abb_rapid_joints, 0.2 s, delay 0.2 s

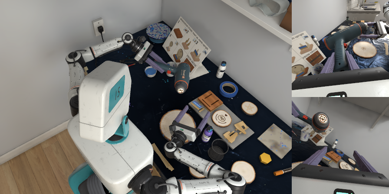R joints 79 37 -115 132 -28 -87 -93, 515 -64 159, 97 25 -1, 24 -91 34, 112. L joints 81 67 -74 85 -46 60 123, 569 248 196, 35 -78 -51, -90 -44 5, 42. Torso joints 249. Base. Camera -114 -390 1197, 38 44 -81, 76 -66 0
T_ROB_R: MoveAbsJ [79.5,36.5,-115.1,131.8,-28.5,-86.8,-93.2], vmax, fine, tool0;
T_ROB_R: g_MoveTo 112.2;
T_ROB_L: MoveAbsJ [80.6,67.2,-74.4,85.2,-46.0,59.6,123.5], vmax, fine, tool0;
T_ROB_L: g_MoveTo 42.3;
Set_torso [249.4];
Set_base [0.0,0.0,0.0];

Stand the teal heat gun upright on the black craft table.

T_ROB_R: MoveAbsJ [86.8,34.1,-109.0,127.5,-15.5,-70.9,-90.4], vmax, fine, tool0;
T_ROB_L: MoveAbsJ [74.3,66.4,-73.3,78.5,-30.9,62.6,128.3], vmax, fine, tool0;
T_ROB_L: g_MoveTo 32.8;
